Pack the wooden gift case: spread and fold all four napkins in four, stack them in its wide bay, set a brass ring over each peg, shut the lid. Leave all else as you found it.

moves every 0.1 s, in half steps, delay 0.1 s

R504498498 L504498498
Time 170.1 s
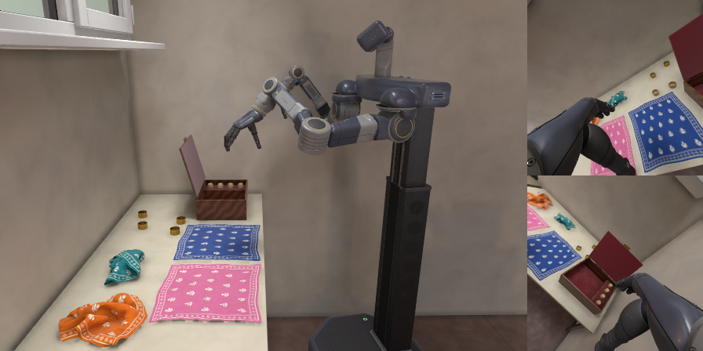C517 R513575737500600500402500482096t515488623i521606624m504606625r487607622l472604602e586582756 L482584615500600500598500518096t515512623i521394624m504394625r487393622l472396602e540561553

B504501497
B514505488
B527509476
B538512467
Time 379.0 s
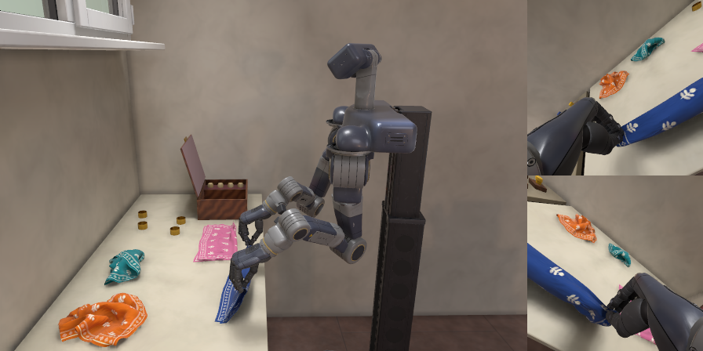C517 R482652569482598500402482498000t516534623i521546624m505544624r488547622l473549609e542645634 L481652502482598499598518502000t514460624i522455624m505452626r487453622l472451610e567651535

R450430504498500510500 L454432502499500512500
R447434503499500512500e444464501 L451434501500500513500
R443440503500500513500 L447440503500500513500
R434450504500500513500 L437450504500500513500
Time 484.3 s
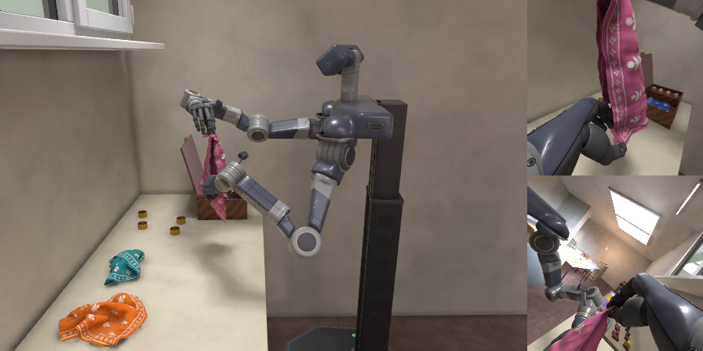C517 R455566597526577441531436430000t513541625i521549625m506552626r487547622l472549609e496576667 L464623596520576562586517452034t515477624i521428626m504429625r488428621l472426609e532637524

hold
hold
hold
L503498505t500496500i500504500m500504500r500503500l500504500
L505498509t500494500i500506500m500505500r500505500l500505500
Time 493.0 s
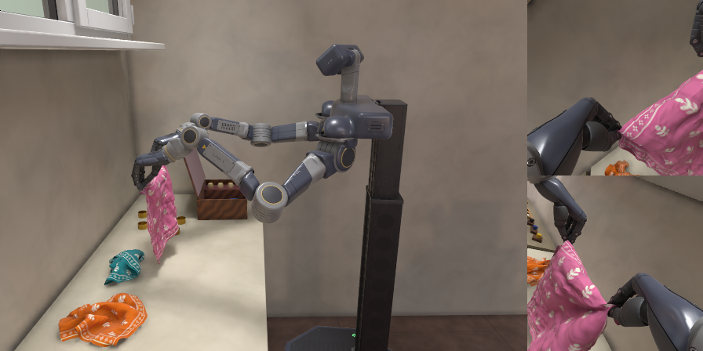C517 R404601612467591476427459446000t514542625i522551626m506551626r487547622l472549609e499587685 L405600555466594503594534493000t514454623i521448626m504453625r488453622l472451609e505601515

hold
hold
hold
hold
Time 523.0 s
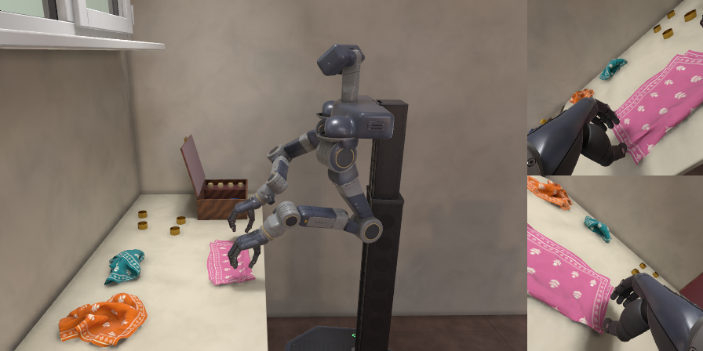C517 R478668624485599499402485490034t515522624i521572625m504572625r488572622l472574609e519614707 L484668555485599500599515494035t515478624i521428625m504429625r488428622l472426609e586647572

R490466494501470493500e491454525 L504466500500528491500
R484476491502468495500e488454520 L506474506500530496500
R483480489500470496500e489458513 L505480509501530497500
R489488492499482498500 L503488505499518498500
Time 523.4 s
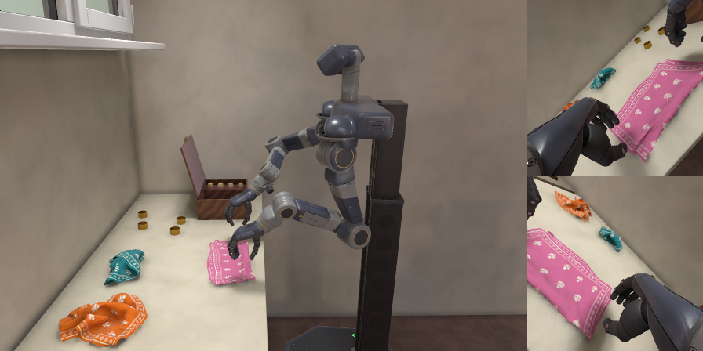C517 R474662622491599496407490466034t515522624i521572625m504572625r488572622l472574609e517605711 L485662556490599503595511471035t515478624i521428625m504429625r488428622l472426609e577650569

R496494497500494500500 L501496502499506498500
hold
hold
R489496492500486500500t500496500i500504500m500504500r500505500l500505500 L502494504500512500500t500504500i500495500m500495500r500495500l500495500
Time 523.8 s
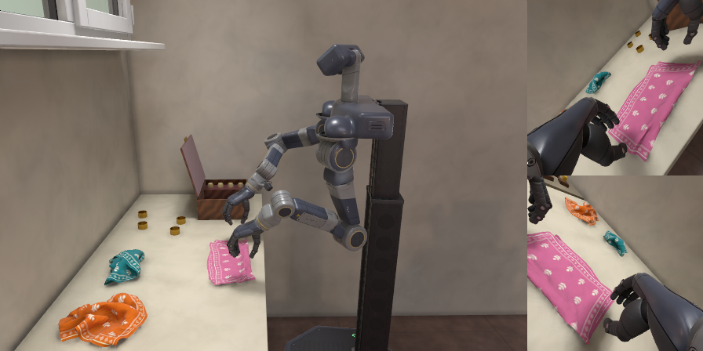C517 R474662622491600497407490465034t515522624i521572625m504572625r488572622l472574609e516603711 L485662556491600503595510470035t515478624i521428625m504429625r488428622l472426609e575651569

R478492484501472497500t500487500i500513500m500513500r500513500l500513500 L503490510499526498500t500510500i500489500m500489500r500489500l500489500
R472490481501466497500t500484500i500516500m500516500r500514500l501514500 L502490512499530498500
R473490478502466499500t500487500r500512500 L501492515499530498500t500507500
R476492477502468499500e475448486 L504494516499532498500
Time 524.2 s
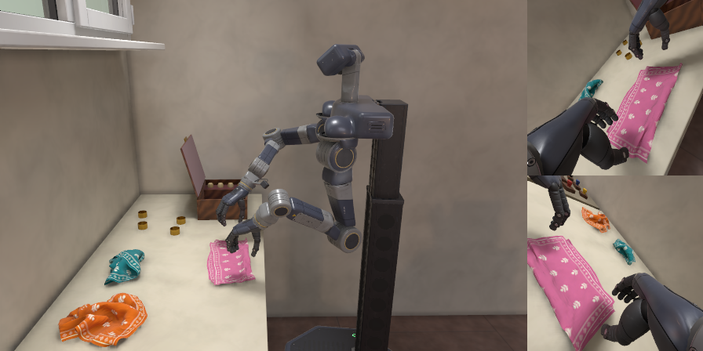C517 R468660618493600496417492444064t515508624i521587625m504586626r488586622l473588609e513595710 L485660559492600504587508451054t515487624i521418625m504418625r488418622l472416610e569652567

R479494477501468497500l500501500 L504496516499532498500
R481496476501468497500l499502500 L502498517498532496500
R484498474502468499500 L500498518498532496500
R485500472502466499500l500501500 L500498521499532498500
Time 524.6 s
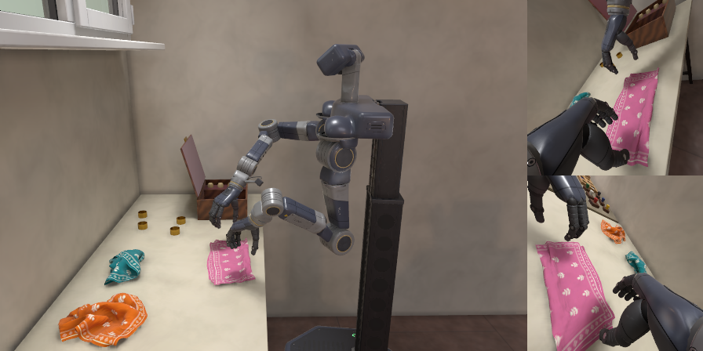C517 R464659613496600496433494426068t515505624i521588625m504588625r488588622l472589609e507585705 L485659563495600504572506431056t515489624i521418625m504418625r488418622l472415610e562653564

R484500470502466499500 L499498523499532498500
R486498469502468499500 L500500525499534498500
R487500466502468499500e486516469 L498502526497534499500
R487502464502468499500e487532464 L497502529497532499500
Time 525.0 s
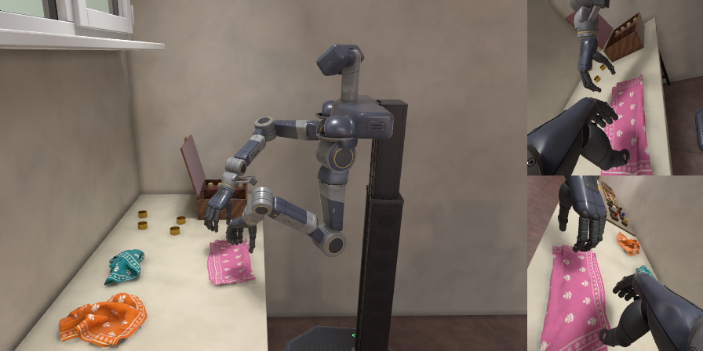C517 R460660606498600497453496412068t515505624i521588625m504588625r488588622l473591609e503584698 L484660568497600503552504415056t515489624i521418625m504418625r488418622l472415610e555653562

R488502461502468499500e487538459 L498502530499532498500
R490504460502468499500e491540457 L498504530499532498500
R492504459500468500500e490538451 L497504533497532499500
R491504457501468502500e487526441 L496504534498532501500
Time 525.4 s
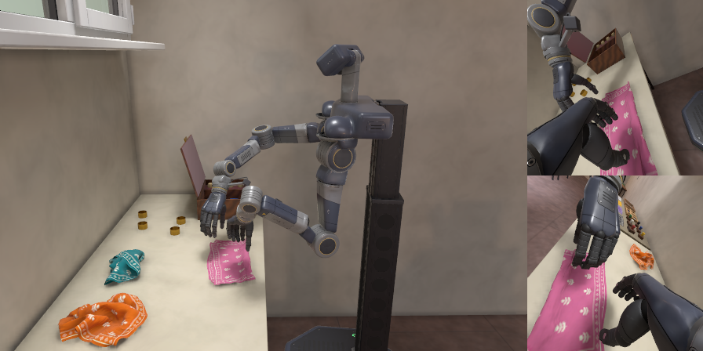C517 R457660597500600497476497403068t515505624i521588625m504588625r488588622l473591609e501592688 L483660575499600502530502405056t515489624i521418625m504418625r488418622l472415610e549652560

R491508457503470501500 L496508534500532500500
R493508461503472501500 L497508533500530500500
R495508466500476500500 L497508529498526501500
R497504474500482500500 L498506522498518501500
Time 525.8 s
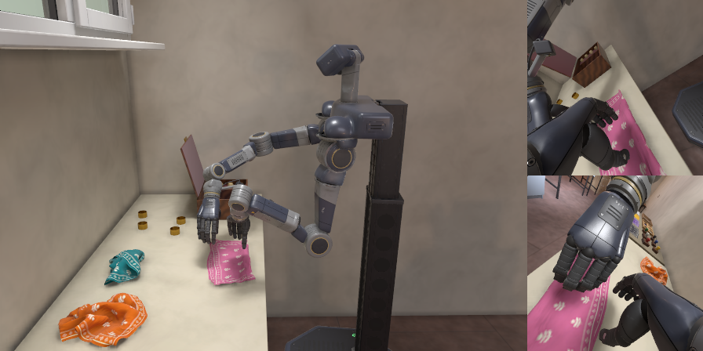C517 R455662588500600499497499400068t515505624i521588625m504588625r488588622l473591609e499596675 L482662582500600501508501400056t515489624i521418625m504418625r488418622l472415610e544652560

R500504482501488502500 L500504516500512500500
L501500511
R501498497 L502498504500502500500
hold
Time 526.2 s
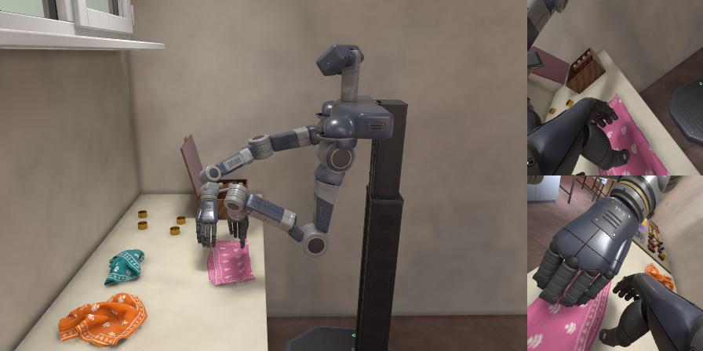C517 R455663586500600499502499400068t515505624i521588625m504588625r488588622l473591609e499597671 L482663584500600501502501400056t515489624i521418625m504418625r488418622l472415610e543651560

R501498502
hold
hold
R504498503
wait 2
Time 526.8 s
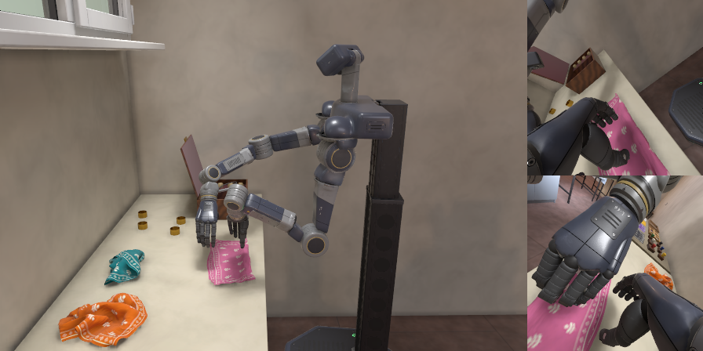C517 R455663586500600499502499400068t515505624i521588625m504588625r488588622l473591609e499597671 L482663584500600501502501400056t515489624i521418625m504418625r488418622l472415610e543651559

hold
R504504500500498500500t500503500i499498500m500499500r500498500l500498501 L503504505500498500500i500501500m500501500
R504508498500494500500t501511500i499494500m500497499 L504508507500496500500
R504514495500492500500t500504500i500497500m500499500 L506514511500492500500
R504518495500490500500t500499500i500499500m500499500 L508520514500490500500
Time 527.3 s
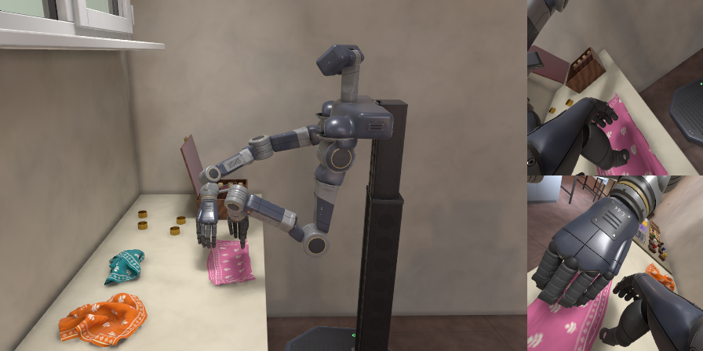C517 R455665585500600499505499400058t515512624i521584625m504586625r488587622l473588609e499598669 L482665585500600501505501400055t515489624i521418625m504418625r488418622l472415610e545652560

R504526495500488500500i500502500 L508526516500490500500
R503532494500488500500t500497500 L509530518499488503500
R505534493500490500500 L508534516499490503500
R504534495500492500500 L507536512500492500500
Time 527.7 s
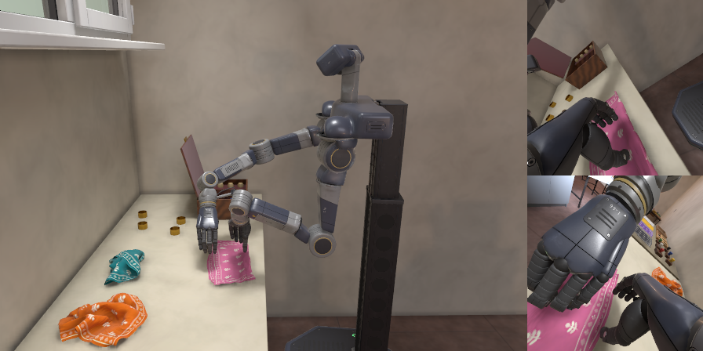C517 R455671584500600499513499401063t515508624i521586625m504586625r488587622l473588610e500602663 L483671588500600501513501401055t515489624i521418625m504418625r488418622l472415610e552653561

R502536499 L504536507
R503536501 L502536504500498500500
R503534501 L504534503
R501528502 L503528501
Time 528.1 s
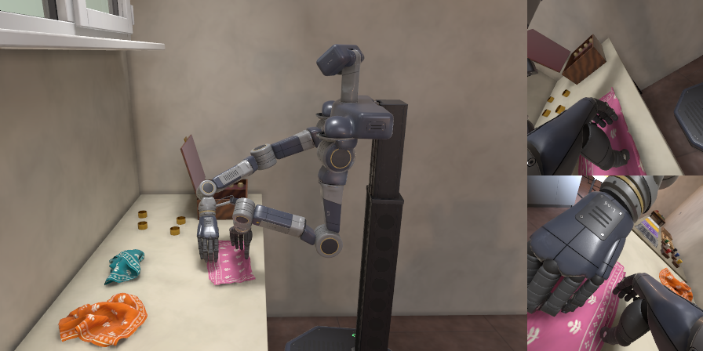C517 R455679583500600499516499401063t515508624i521586625m504586625r488587622l473588610e502606658 L484679589500600501516501401055t515489624i521418625m504418625r488418622l472415610e556653562

R503520501 L503520501
R503512501 L501514502
R503506501 L503508501
Lt500499500i501499501
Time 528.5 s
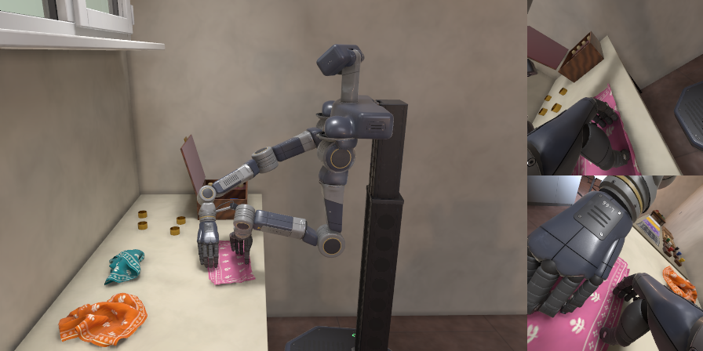C517 R455682583500600499516499401064t515507624i521586625m504586625r488587622l473588610e503607656 L484682589499600501516501401055t515489624i520419625m504419625r488418622l472415610e557653562

Lm500499500
hold
Rt499501500
Rt500506500i500495500m500495500r500496500l500498500 Lt500494500i500504500m500505500r500505500l500504500
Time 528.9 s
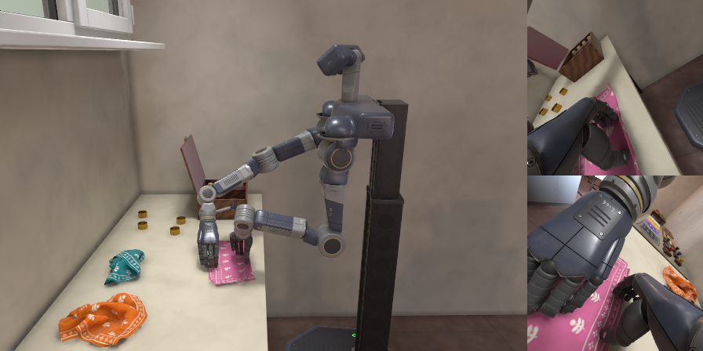C517 R455682583500600499516499401064t515507624i521586625m504586625r488587622l473588610e503607655 L484682589499600501516501401056t515489624i521418626m504418625r488418622l472415610e557653562

Rl500498500
Ri500495500r500495500l500499499 Lm500505500r500505500
Ri500495500m500495500r500495500l499502499 Li500505500m500505500r500505500l500503500
Rt500506500i500495500m500495500r500495500l499503498 Lt500495500i500505500m500505500r500505500l500504500
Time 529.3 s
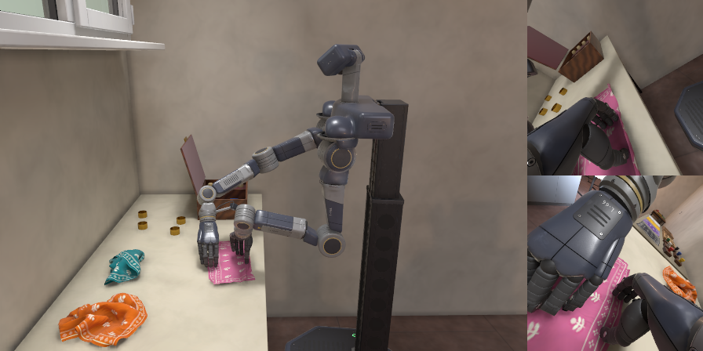C517 R455682583500600499516499401058t515508624i521582625m504581625r488581622l474583611e503607655 L484682589499600501516501401050t515487624i521420626m504423625r488423622l472420610e557653562

R504506503i500495500m500495500r500495500l499503498 Li500505500m500505500r500505500
Ri500495500m500495500r500495500l499508498 Lt500495500i500506500m500505500r500505500l500504500
Rt500506500i500495500m500495500r500494500 Lm500505500r500505500l500504500
Rm500495500r500494500 Lt500495500i500506500m500505500r500505500
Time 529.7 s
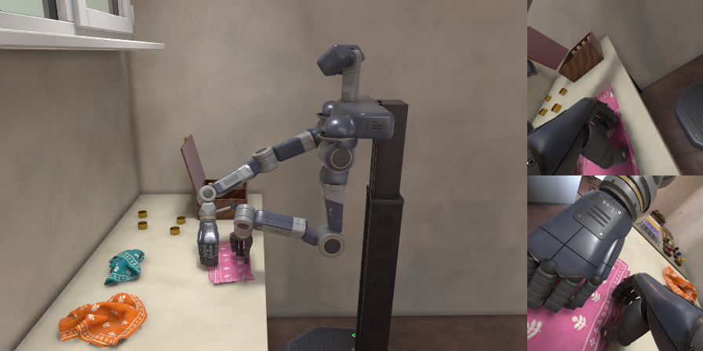C517 R455682583500600499516499401049t515511624i521577625m504574625r488574622l472589609e503607656 L484682589499600501516501401041t514484624i520425626m504430625r488430622l472426610e557653562

Rt500506500i500495500m500495500r500494500 Lt501495500i501507500m500505500r500505500l500504500
Rt500506500i500495500m500495500r500494500 Lt501495500m500505500r500505500l500504500
Rm500495500r500494500 Lt501494500i500507500m500505500r500505500l500504500
Rt500506500i500495500m500495500r500494500 L502508499t500494500i500508499m500505500r500505500l500505500
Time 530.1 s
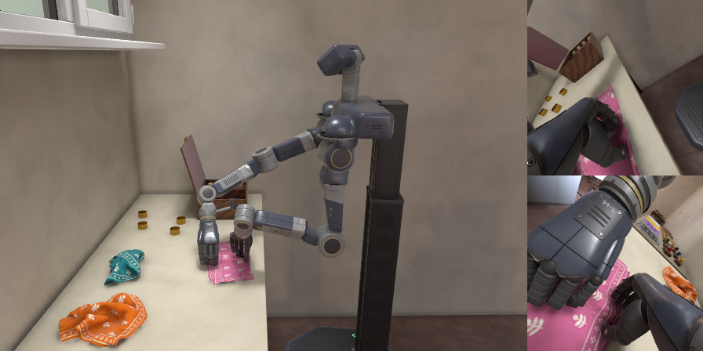C517 R455682583500600499516499401042t515514624i521574625m504568625r488566622l472591609e503607656 L484682589499600502516502401033t515480625i521429626m504436625r488437622l472430610e557653562

Ri500495500m500495500r500494500 Lt500494500i500505499m500505500r500505500l500505500
Rt500506500i500495500m500495500r500494500 Lt500494500i500502499m500505500r500505500l500506500
Ri500495500m500495500r500494499 Lt500494500m500505500r500505500l500506500
Rt500506500i500494500m500495500r500494499 Lt500493500m500505500r500505500l500506500
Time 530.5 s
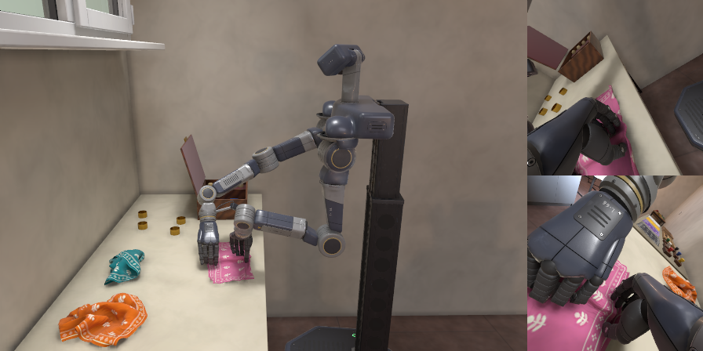C517 R455682583500600499516499401035t515517624i521570626m504562625r488560622l472591609e503607656 L484682589499600501516501401026t515477625i521432625m504441626r488442622l472436610e557653562

Rt500506500i500494500m500495500r500494500 Lt500498499m500506499r500505500l500506500
Rt500506500i500494500m500495500 Lm500506499r500505500l500506500
Rt500506500i500493500m500495500r500495500 Lm500505500r500505500l501506500
Rt500506500i500493500m500495500r500495500 Lt500498500m500504500r500505500l501506500
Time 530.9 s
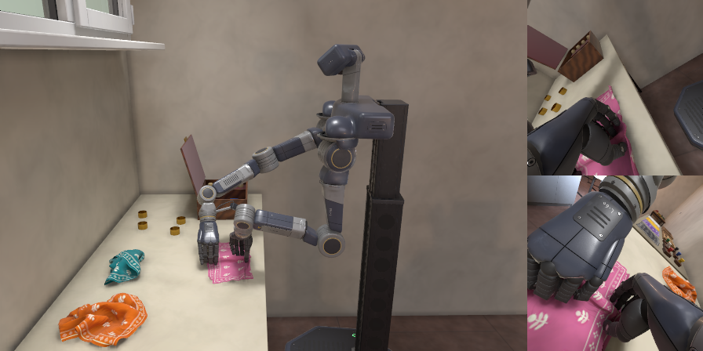C517 R455682583500600499516499401025t515520625i521565626m504556625r488554622l472590609e503607656 L484682589500600501516501401022t515477624i521432625m504447625r488448622l472444610e557653562

Rt500507500i500492499m500495500r500495500 Lm500504500r500505500l500506500
Rt500507500i500492499m500495500r500495500 Lm500505500l500506499
Rt500507500i500492500m500495500 Lt500496500m500503500r500500499l500503499
Rt500508500i500494500m500495500 Lt502479495i500508498m500504498r500494500l500495500
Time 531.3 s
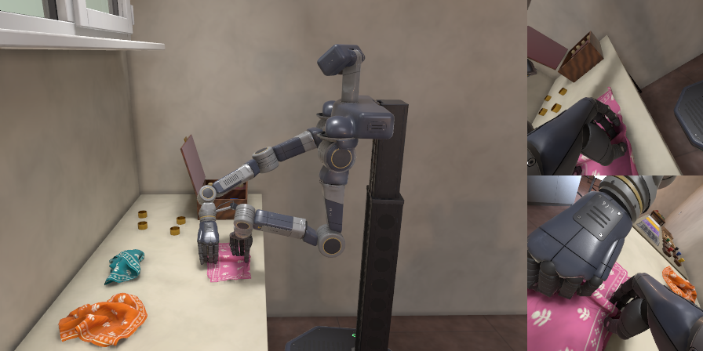C517 R455682583500600499516499401013t515525625i521557626m504550626r488548622l472591609e503607656 L484682589499600501516501401020t515477625i521432625m504451625r488452622l472451609e557653562

Rt500508500i500494500 Lt504464487i499516495m500507495r500494500l500494500
Rt500508499i500492498 Lt505458481i499521493m501510494r500497500l500496500
Rt500504499i500492498 Lt504469485m501510495
Rt501515496i500493497m500497498 Lr500502500l500502500
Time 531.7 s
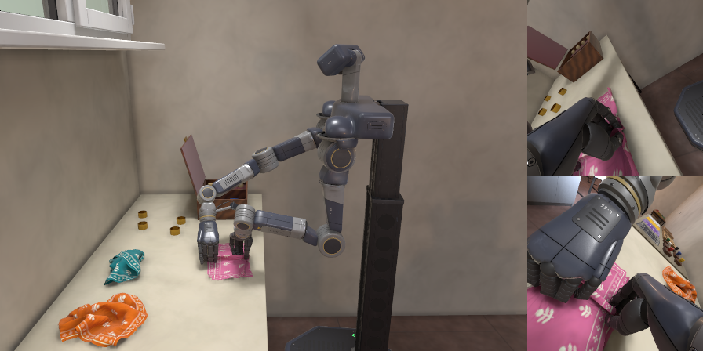C517 R455682584500600499516499401003t515530625i521549625m504547626r488547622l472591609e503607656 L484683589499600501515501401000t517459621i520443622m502452624r488448621l472445609e557653562

Rt503529489i499488494m501493496l500499500 Lt503472485i500513495m503512495r500503500l500503500
Rt505541480i498482490m501489494l500498501 Lt503472485i500514495r500503500l500503500
Rt505540480i498481490 Lr500503500l500503500
Rt505538480m501489493l500497501 Lt503471484i500515494
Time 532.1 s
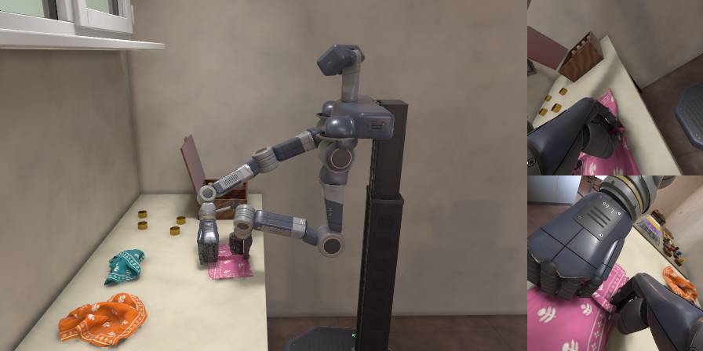C517 R455682583500600499516499401000t516536624i521549625m505546625r488547622l472589609e503607656 L484682589499600501516501401000t517459621i520444623m504452625r488451621l472449609e557653562

Rl500499500 Lr500502500l500502500
Ri498479489 Lt503470484
Ri498478489
Rm502491495l500499500 Li500515494
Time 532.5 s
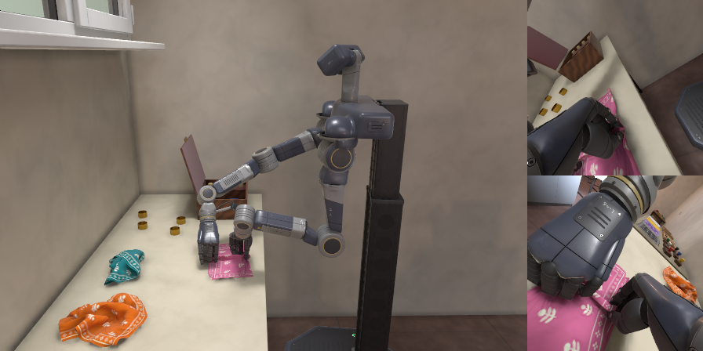C517 R455682583500600499516499401000t515537624i521550625m503545624r488547622l472588609e503607656 L484682589499600501516501401000t517458621i520444623m504452625r488453621l472450609e557653562

Rt505536480
Rt505537480l501498500
Lt503470483i500516493
Rl500499500
Rl500499500
hold
Rl500499500
Rl500499500
hold
Rl500499500
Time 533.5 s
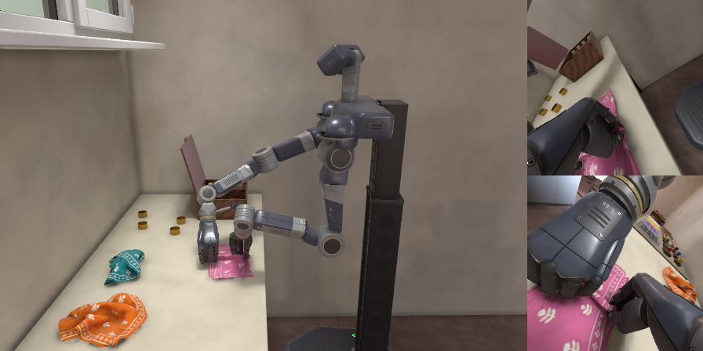C517 R455682583500600499516499401000t516537624i521550625m504545625r488547622l473582610e503607656 L484682589499600501516501401000t517458622i520444624m504452625r488453621l472451609e557653562

hold
hold
Rl500499500
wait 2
R504496503e496492502 L504496500
R504486503e493486508 L504486500
R501468502i497477488l500499500 L503468501
R503452501 L504454503t503470483
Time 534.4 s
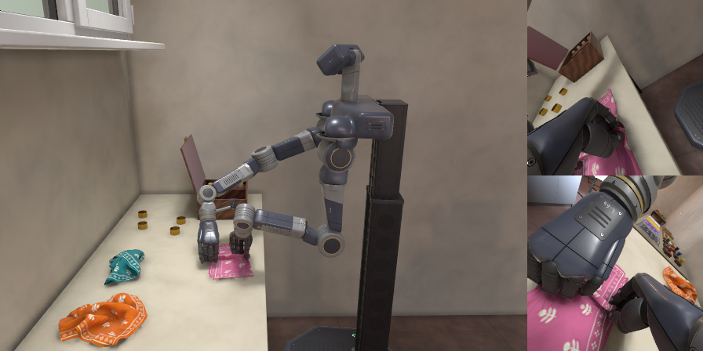C517 R455681583500600499516499401000t516538624i521551626m504545625r488547622l473582610e502605658 L484681589500600501516501401000t517458622i520444624m504452626r488453621l472451609e556653562

R503442501 L502444504
R502436504 L503438505
R504436507 L504436507
R504436512498502501500e487468532 L505436509500502500500
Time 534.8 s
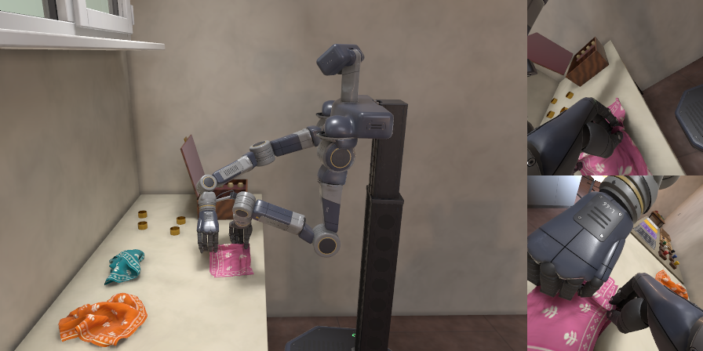C517 R455668583500600499516499401000t516538624i521551626m504545625r488547622l473581610e499599664 L484668590500600501516501401000t517458622i520444624m504452626r488453621l472451609e551652561

R504436516500504500500e488462533 L505438513500504500500
R505438522500504500500 L507440517500504500500
R507440526500504500500i497476488 L509440520500504500500
R509442529500506500500 L510442522500506500500
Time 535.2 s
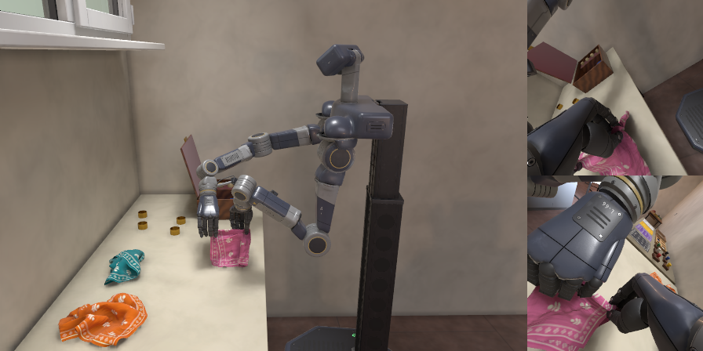C517 R456655587500600499513499401000t516538624i521551626m504545625r488547622l473581610e498592673 L485655593499600501513501401000t517458622i520444624m504452626r488453621l472451609e542651561

R510444531500506500500 L511444526500506500500e455486483
R511448537499506498500 L513448529500506500500e454484470
R514452543499506498500 L515454533499506498500e457482475
R515458544500506500500 L517460536501506497500e461484487
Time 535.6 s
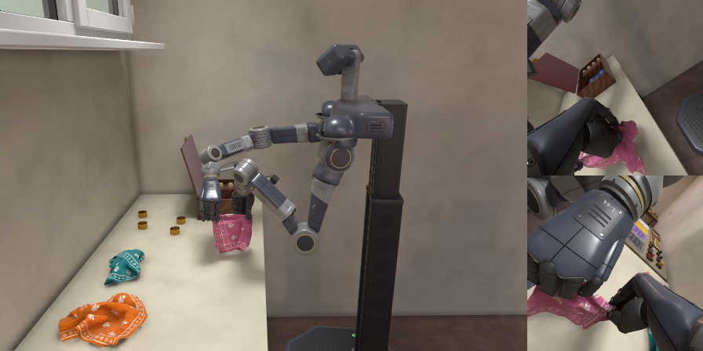C517 R458643594500600499508499400000t516538624i521551626m504545625r488547622l472581610e499586684 L487643598499600501508501400000t517458622i520444624m504452626r488453621l472451609e532648556

R515466544500504500500 L517466536502506499500e466486496
R515472540500504500500 L515472533e472490499
R512478530500504500500 L513480525500504500500e479490500
R507486521 L508486516e485492497
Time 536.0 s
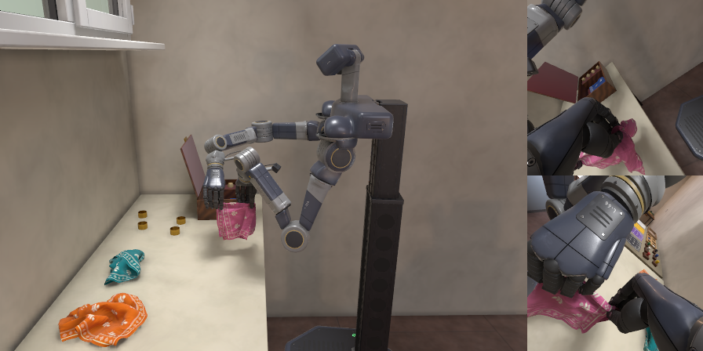C517 R461636603500600499505499400000t516538624i521551626m504545625r488547622l472581610e501583693 L490636606500600501505501400000t517458622i520444624m504452626r488453621l472451609e526645556

R506494511 L506494508
L504498503
hold
hold
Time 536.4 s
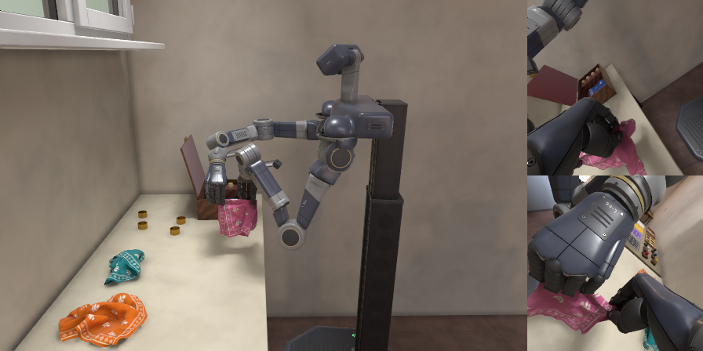C517 R461635605500600499504499400000t516538624i521551626m504545625r488547622l472581610e502582695 L490635607500600501504501400000t517458622i520444624m504452626r488453621l472451609e525644556

hold
B507494500
B518484500
B529474501
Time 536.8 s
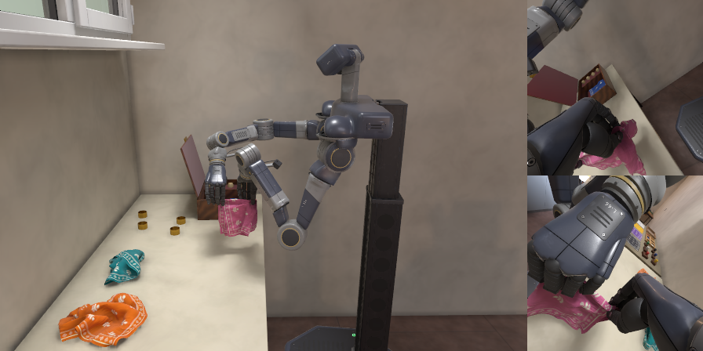C517 R460634606499600499504499400000t516538624i521551626m504545625r488547622l473581610e499582698 L490634608500600501504501400000t517458622i520444624m504452626r488453621l472451609e522644559

R491504514 B536467501
B539464501
B537466500
B531472500
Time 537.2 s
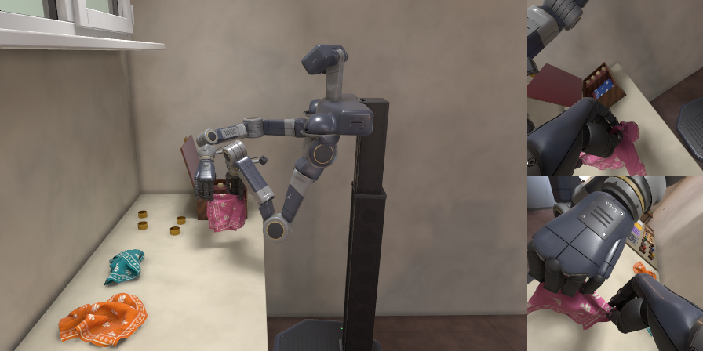C517 R443635626500600499504498400000t516538624i521551626m504545625r488547622l473581610e484583714 L472635628501600500504500400000t517458622i520444624m504452626r488453621l472451609e508644575

B520481501
B508493501
hold
hold
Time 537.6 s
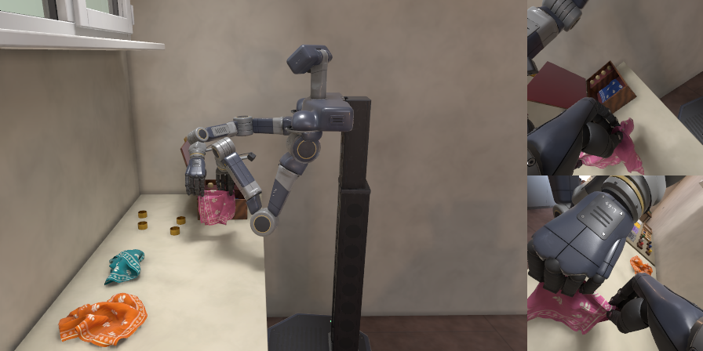C517 R439635631500600498505499400000t516538624i521551626m504545625r488547622l473581610e479582720 L468635633500600500504500400000t517458622i520444624m504452626r488453621l472451609e504645581

hold
hold
hold
hold
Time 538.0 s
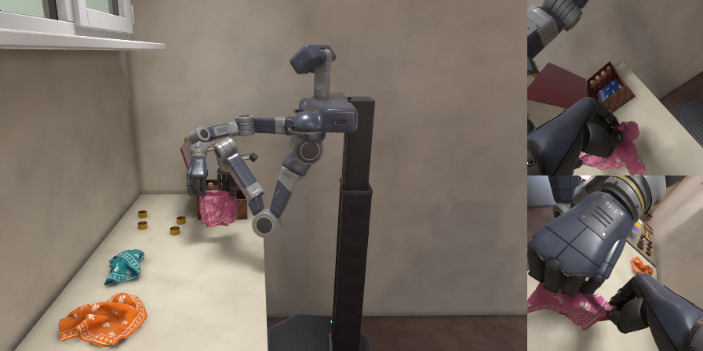C517 R439635630500600499505499400000t516538624i521551626m504545625r488547622l473581610e479582719 L468635632500600501504501400000t517458622i520444624m504452626r488453621l472451609e504644580

hold
hold
hold
hold
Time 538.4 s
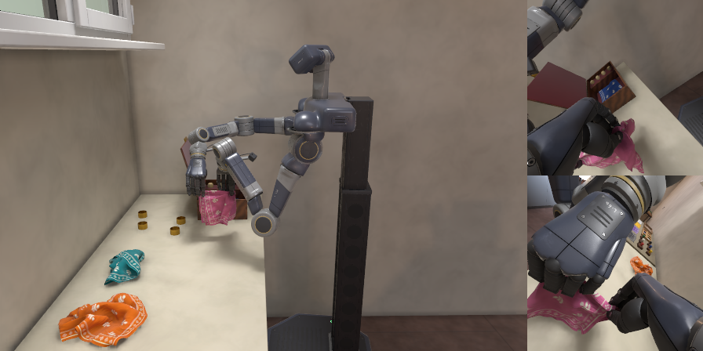C517 R439635630500600499505499400000t516538624i521551626m504545625r488547622l473581610e479582720 L469635632500600501504501400000t517458622i520444624m504452626r488453621l472451609e504645581

hold
hold
hold
hold
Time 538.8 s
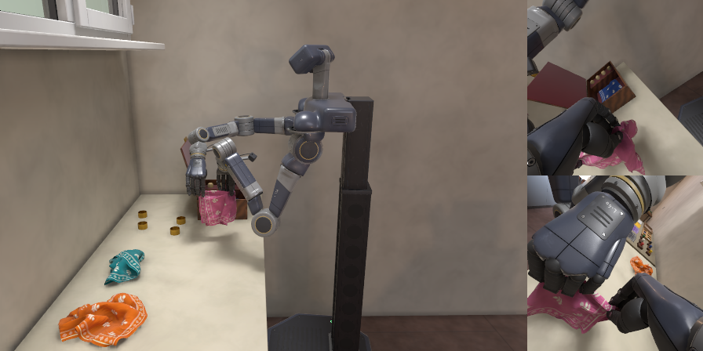C517 R439635630500600499505499400000t516538624i521551626m504545625r488547622l473581610e479582720 L468635632500600501504501400000t517458622i520444624m504452626r488453621l472451609e504645581

hold
hold
hold
hold
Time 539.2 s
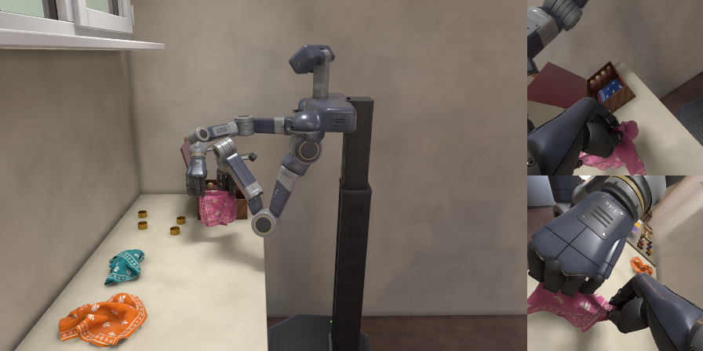C517 R439635630500600499505499400000t516538624i521551626m504545625r488547622l473581610e479582720 L468635632500600501504501400000t517458622i520444624m504452626r488453621l472451609e504645580

hold
hold
hold
hold
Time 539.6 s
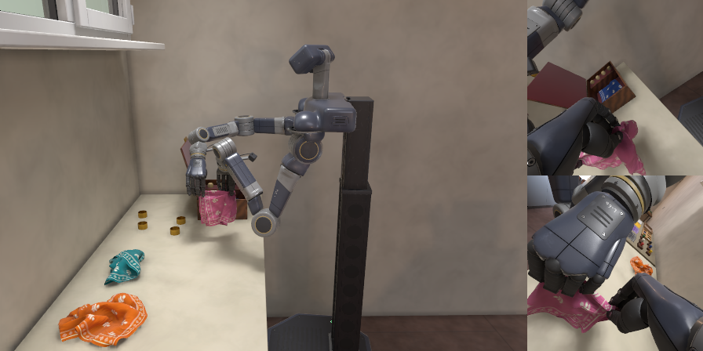C517 R439635630500600499505499400000t516538624i521551626m504545625r488547622l473581610e479582720 L468635632500600501504501400000t517458622i520444624m504452626r488453621l472451609e504645580

hold
hold
hold
hold
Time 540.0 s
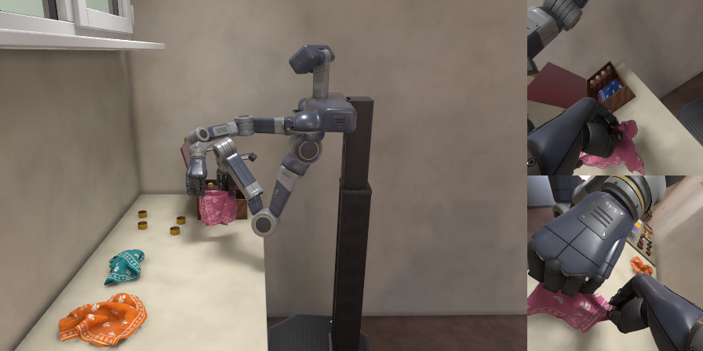C517 R439635630500600499505499400000t516538624i521551626m504545625r488547622l473581610e479582720 L468635632500600501504501400000t517458622i520444624m504452626r488453621l472451609e504645580

hold
hold
Re502518499
Re501540493
